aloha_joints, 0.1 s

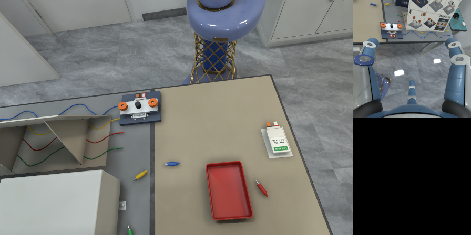R joints 29 -17 -44 135 50 42 1, 286 -300 301, 74 -18 -64, -30 -95 -8, 142, tips 0 -82 147, 71 41 147, -71 41 147. Torso joints 533. Base. Camera 919 53 620, -46 -19 -87, -18 98 -12
[0.513, -0.304, -0.768, 2.360, 0.865, 0.725, 0.011, 1.00, 0.000, -0.082, 0.147, 0.071, 0.041, 0.147, -0.071, 0.041, 0.147, 0.533, 0.000, 0.000, 0.000]

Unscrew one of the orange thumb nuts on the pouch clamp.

[0.514, -0.305, -0.769, 2.361, 0.864, 0.725, 0.011, 1.00, 0.000, -0.082, 0.147, 0.071, 0.041, 0.147, -0.071, 0.041, 0.147, 0.533, 0.042, -0.004, 0.077]
